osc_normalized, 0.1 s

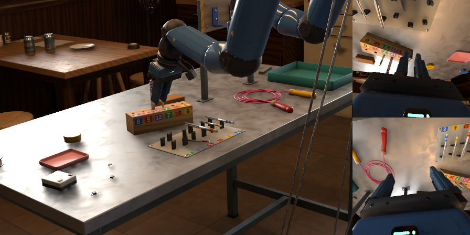R 530 -314 206, 0 0 -100, 0 100 0, 94. L 602 33 141, 39 -5 -92, 13 99 0, 20. Camera -536 1305 628, 61 -73 -31, -77 -63 -6

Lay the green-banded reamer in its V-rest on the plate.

[0.000, 0.000, 0.000, 0.000, 0.000, 0.000, -1.00, 0.068, -0.147, -0.032, -0.027, -0.124, -0.038, 0.57]
